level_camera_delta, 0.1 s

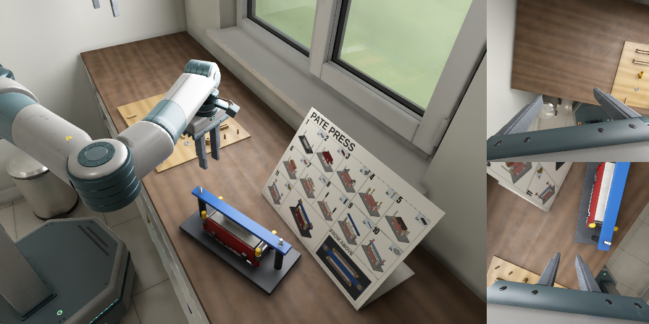R -94 660 725, 1 100 -1, -63 -1 -77, 38. L -558 503 1463, 0 100 0, 76 0 -65, 128. Base. Camera 795, 0 68 73, 100 0 0

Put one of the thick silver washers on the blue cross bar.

R467517574501500500500 L500500500500500500500
